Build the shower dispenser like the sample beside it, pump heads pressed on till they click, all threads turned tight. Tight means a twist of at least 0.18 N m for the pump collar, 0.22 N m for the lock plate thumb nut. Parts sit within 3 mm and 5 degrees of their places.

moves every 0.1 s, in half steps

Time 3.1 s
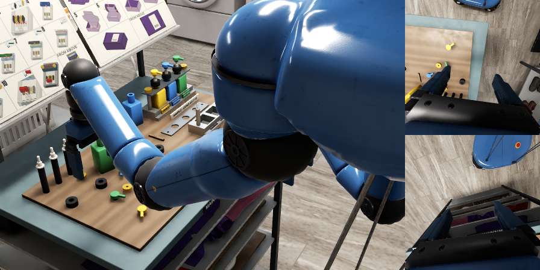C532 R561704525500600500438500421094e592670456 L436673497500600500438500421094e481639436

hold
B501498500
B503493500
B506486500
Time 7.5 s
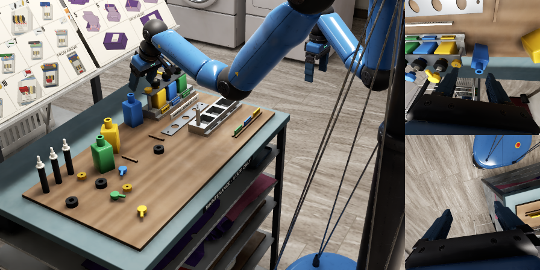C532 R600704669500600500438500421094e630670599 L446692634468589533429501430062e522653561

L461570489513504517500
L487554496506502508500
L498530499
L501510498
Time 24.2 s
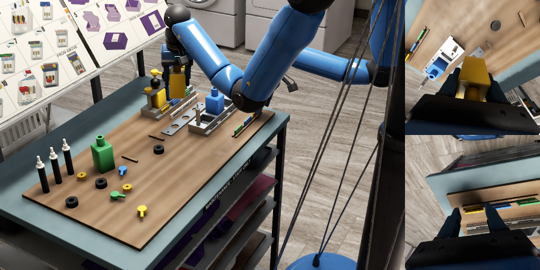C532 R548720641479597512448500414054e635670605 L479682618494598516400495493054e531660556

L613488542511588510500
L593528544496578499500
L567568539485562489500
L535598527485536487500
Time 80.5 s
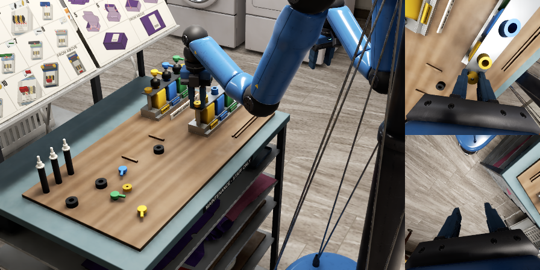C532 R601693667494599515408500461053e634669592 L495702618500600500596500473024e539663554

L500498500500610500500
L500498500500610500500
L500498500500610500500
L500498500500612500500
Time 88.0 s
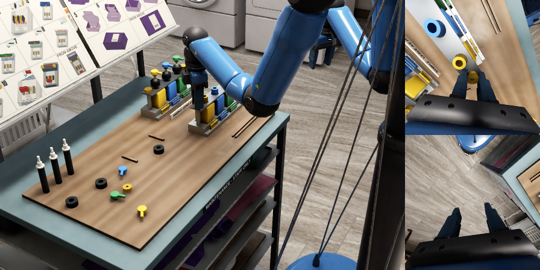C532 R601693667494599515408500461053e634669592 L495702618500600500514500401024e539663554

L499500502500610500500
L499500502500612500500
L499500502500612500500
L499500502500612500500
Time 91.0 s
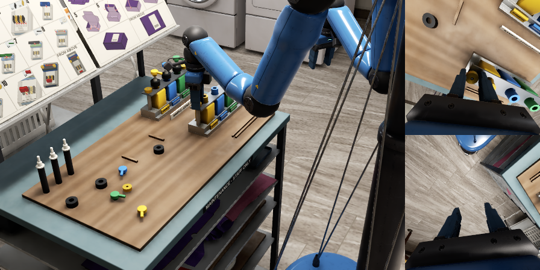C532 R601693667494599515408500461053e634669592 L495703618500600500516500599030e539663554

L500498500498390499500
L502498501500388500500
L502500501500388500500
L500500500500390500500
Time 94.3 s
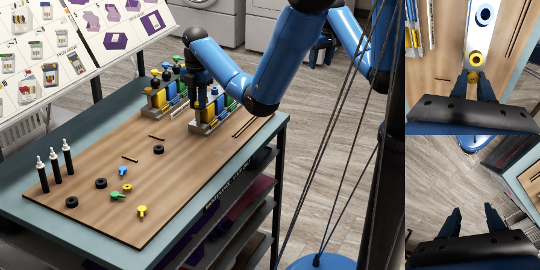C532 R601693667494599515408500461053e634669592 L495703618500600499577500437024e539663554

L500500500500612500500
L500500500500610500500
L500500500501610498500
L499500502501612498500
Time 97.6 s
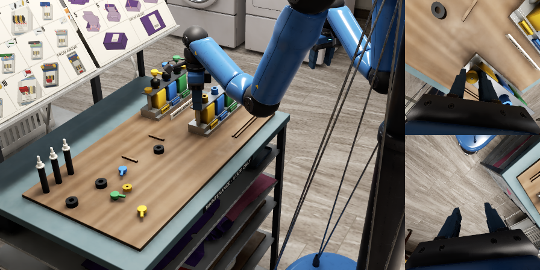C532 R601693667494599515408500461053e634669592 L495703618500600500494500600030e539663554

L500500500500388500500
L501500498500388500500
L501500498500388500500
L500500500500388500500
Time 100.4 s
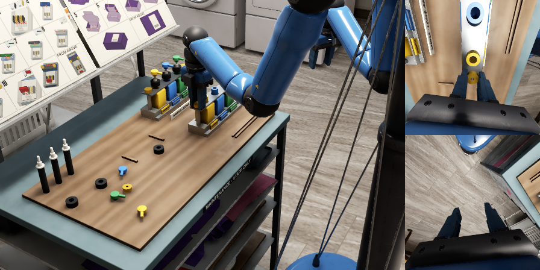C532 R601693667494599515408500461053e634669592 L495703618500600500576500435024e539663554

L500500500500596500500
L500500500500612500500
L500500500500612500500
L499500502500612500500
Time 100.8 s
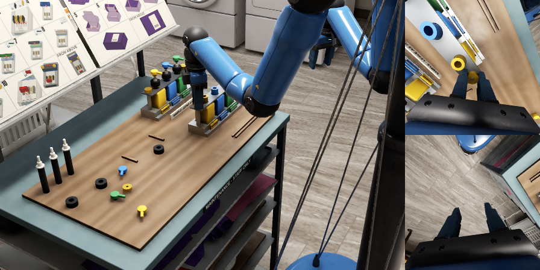C532 R601693667494599515408500461053e634669592 L495703618500600500508500400024e539663554

L499500502500612500500
L499500502500614500500
L499500502500614500500
L499500502500612500500
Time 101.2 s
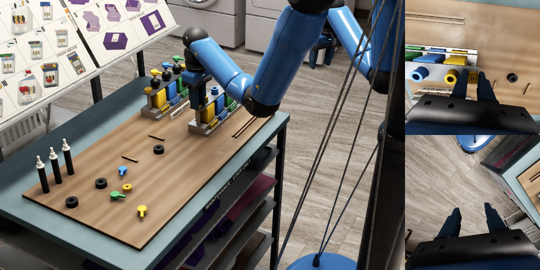C532 R601693667494599515408500461053e634669592 L495703618500600500430500428024e539663554

L499500502500612500500
L499500502500614500500
L501500504500614500500
L501500504500612500500
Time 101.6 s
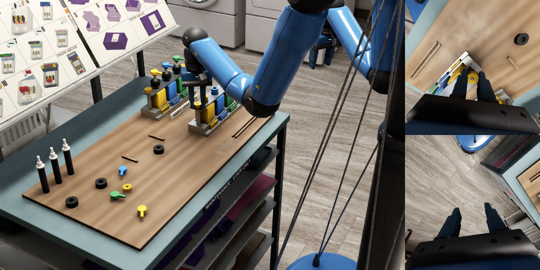C532 R601693667494599515408500461053e634669592 L495703617500600500400500506024e539663554

L501500503500612500500
L501500503500614500500
L501500503500614500500
L503500503500612500500
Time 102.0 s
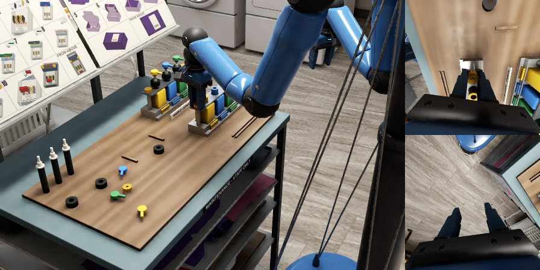C532 R601693667494599515408500461053e634669592 L494703618500600500439500579024e539663554

L503500503500614500500
L503500503500616500500
L504500501500608500500
L502500501500570500490
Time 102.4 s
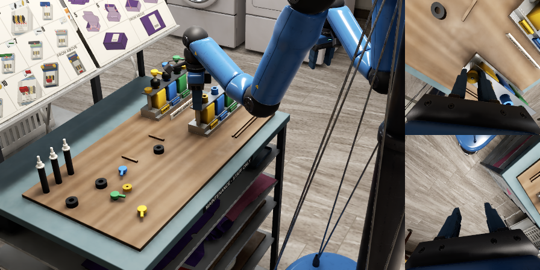C532 R601693667494599515408500461053e634669592 L495703618500600500506500600026e539663554

L499500502500528500500
hold
hold
hold
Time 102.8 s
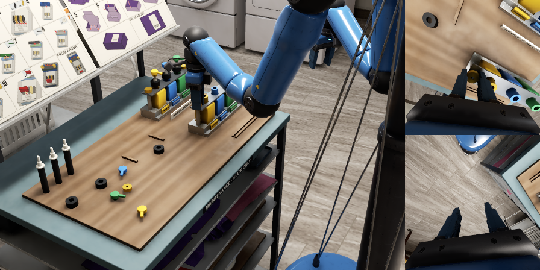C532 R601693667494599515408500461053e634669592 L495703618500600500527500596026e539663554

hold
L499500502500500500510
L497500501500500500505
hold
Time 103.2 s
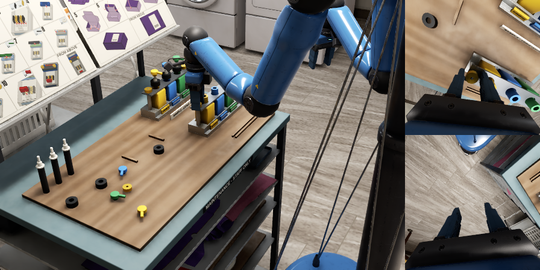C532 R601693667494599515408500461053e634669592 L495703618500600500527500596036e539663554

hold
hold
hold
hold
hold
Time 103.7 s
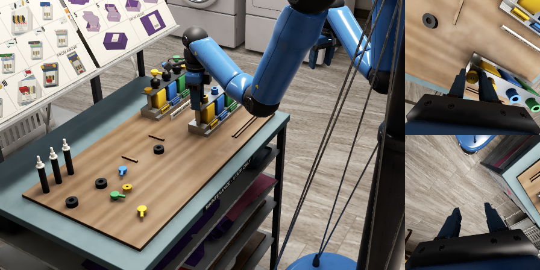C532 R601693667494599515408500461053e634669592 L495703618500600500527500596031e539663554

L500480500504498501500
L501444498509496505500
L492430487514476509511
L477442467516440508500
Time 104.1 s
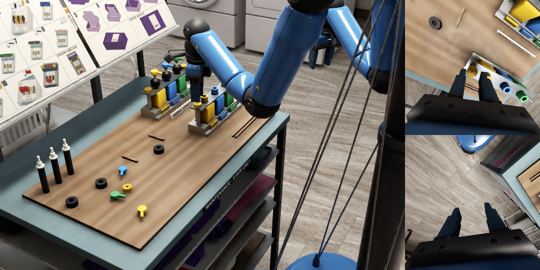C532 R601693667494599515408500461053e634669592 L494693617496600506519495598031e539664553

L469468454516414503500
L467492449511404497500
L465506448507402492500
L464512450504402489500
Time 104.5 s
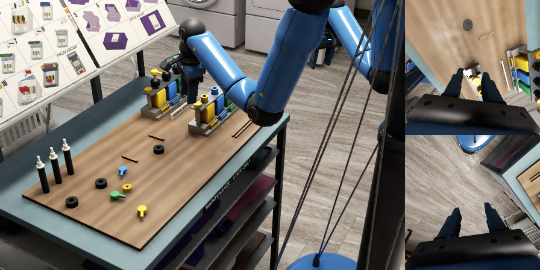C532 R601693667494599515408500461053e634669592 L487690606491599510452487587042e540666546

L464514450504404489500
L467516449503402491500
L467516449501402492500
L465514448501402492500
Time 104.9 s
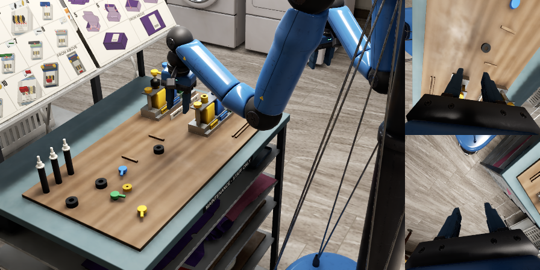C532 R601693667494599515408500461053e634669592 L479693595493600506405491531042e539666543

L465514448501402492500
L465516448501402492500
L467518449501404492500
L467518449499402491500
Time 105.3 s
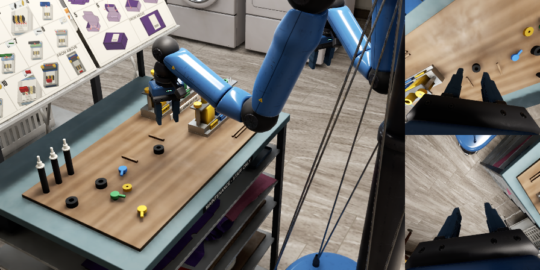C532 R601693667494599515408500461053e634669592 L471697583496600503409497458042e536666540

L467518449498402493500
L466518451497402495500
L464518450499402496500
L465518448499402497500
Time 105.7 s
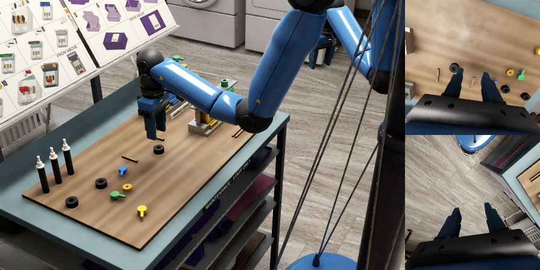C532 R601693667494599515408500461053e634669592 L463701572500600500462500407042e532665538

L467520449500402500500
L467522449499402502500
L467522449500402500500
L467522449500402500500
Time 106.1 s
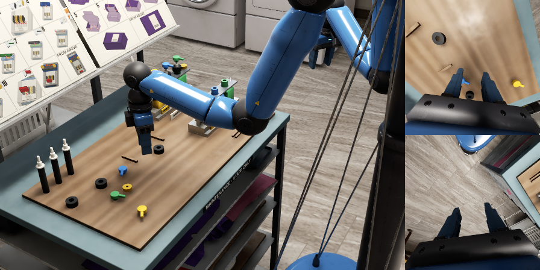C532 R601693667494599515408500461053e634669592 L456706561500600500535500406042e529665535

L464524450500402500500
L464524450499402502500
L467526449497402501500
L467534449498402499500
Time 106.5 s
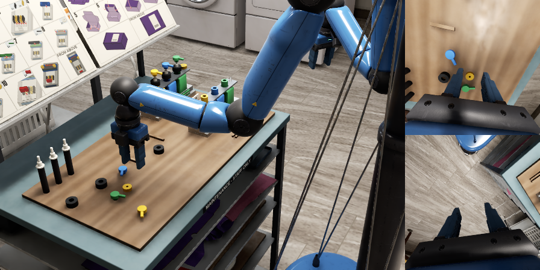C532 R601693667494599515408500461053e634669592 L448712550500600500589500455042e525663532

L472540459500420500500
L483548475499452502500
L493540489499478502500
L499518497
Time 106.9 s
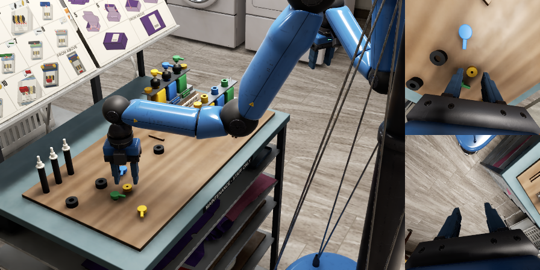C532 R601693667494599515408500461053e634669592 L444721544501600500600499494042e522662530

L500502500
hold
hold
L500514500
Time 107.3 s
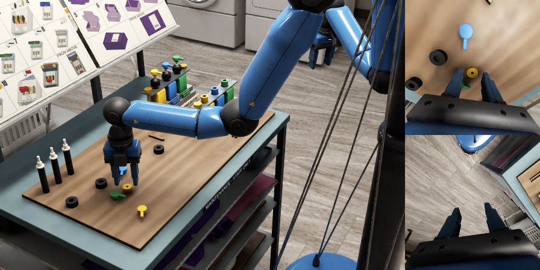C532 R601693667494599515408500461053e634669592 L444722543500600500600500496042e523662530

L500528500
L500528500
L500520500
hold
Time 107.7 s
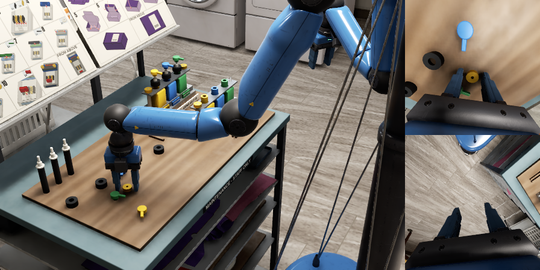C532 R601693667494599515408500461053e634669592 L444727543500600500600500495042e522662530

hold
L500500500502500501475
hold
L500500500500500500500
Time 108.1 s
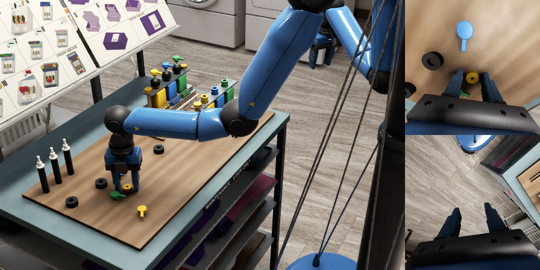C532 R601693667494599515408500461053e634669592 L444728543500600500600500495042e522662530

hold
hold
hold
hold
hold
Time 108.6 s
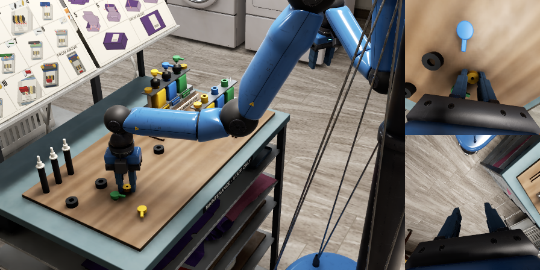C532 R601693667494599515408500461053e634669592 L444728543500600500600500495025e522662530

L509466511
L520436528
L538430555
L556436584
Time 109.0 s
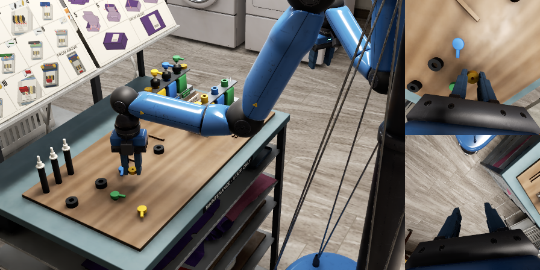C532 R601693667494599515408501461053e634669592 L450715552499600500600501496025e526664532

L566444598
L569450601
L569452601501498498500
L567452603
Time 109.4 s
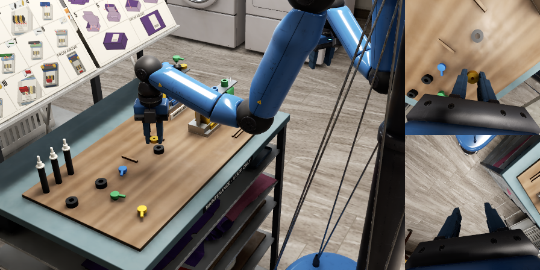C532 R601693667494599515408500461053e634669592 L464704574499600500600501496025e533665537

L569452603503500503500
L569452603508500507500
L569454601512498508500
L571456604512498508500
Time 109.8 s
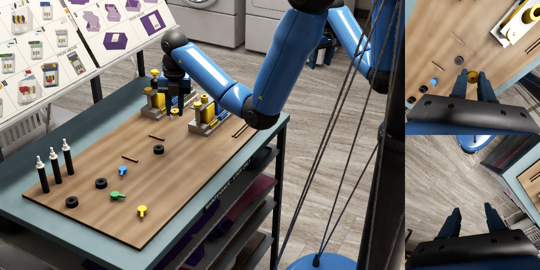C532 R601693667494599515408501461053e634669592 L479694597494600506600507497025e537666543

L571460604511500506500
L570464606511500504500
L569474608506500500500
L571484608502500494500
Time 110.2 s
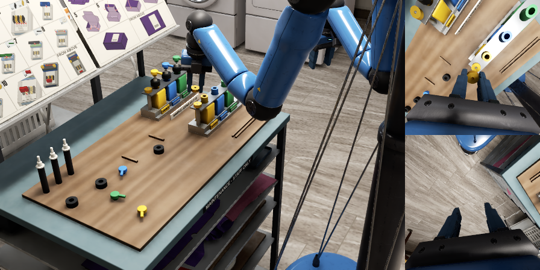C532 R601693667494599515408501461053e634669592 L495687620492599511600509498025e540664552

L571494610496500492500
L573502611491500490500
L573504611487500489500
L571506608486500491500
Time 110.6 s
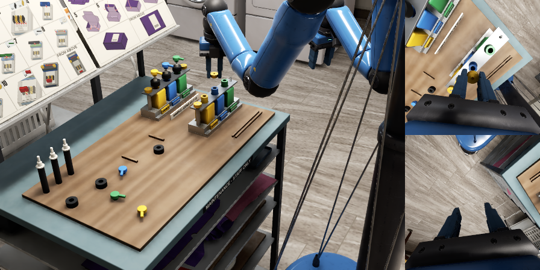C532 R601693667494599515408501461053e634669592 L511688644499600502600501497025e540656569

L571512608491498495500
L567518601
L547530573
L526538541
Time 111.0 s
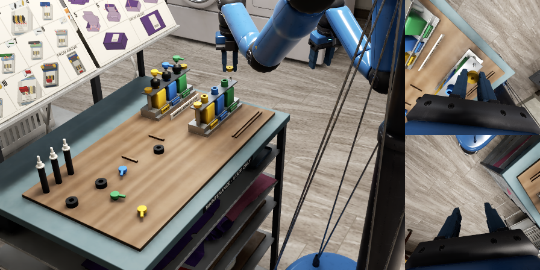C532 R602693667494599515408500461053e634669592 L523693662500600499600500498025e543645585

L509530516
L501514503
hold
hold
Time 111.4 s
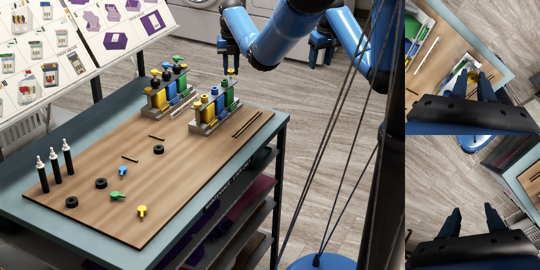C532 R601693667494599515408500461053e634669592 L524696663500600500600500498025e544644586

L500500500
hold
L500500500
L498504499
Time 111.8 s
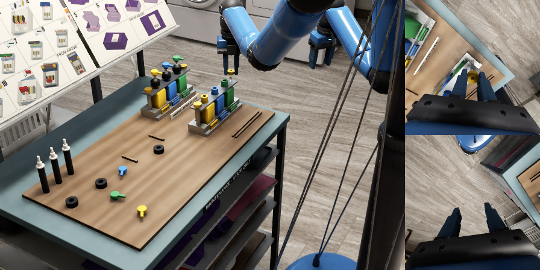C532 R601693667494599515408500461053e634669592 L524696663500600500600500498025e544644586

L498508499
L498510499
L500510500
L500510500
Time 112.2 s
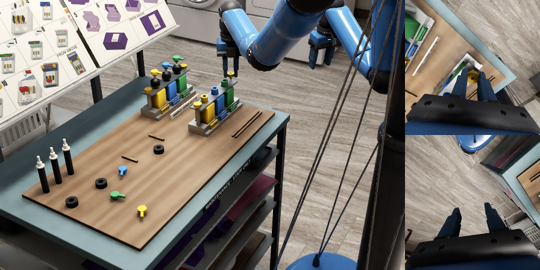C532 R601693667494599515408500461053e634669592 L524698663500600500600500498025e544644586

L500510500
L500510500
L500510500
L500510500
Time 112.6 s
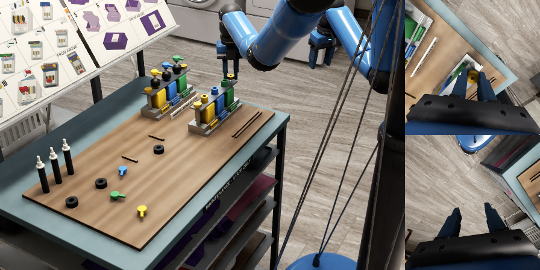C532 R601693667494599515408500461053e634669592 L524701663500600500600500498025e544644586

L500510500
hold
L500504500
hold
hold
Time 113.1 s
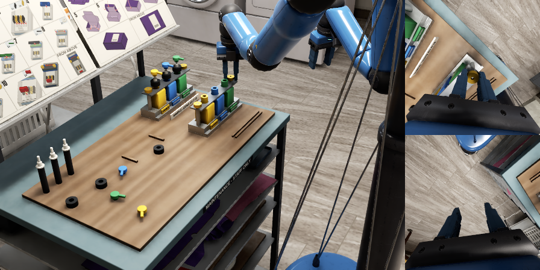C532 R601693667494599515408500461053e634668592 L524702663500600500600500498025e544644586

L500504500500550500500
L500504500500598500500
L500504500500616500500
L500504500500618500500
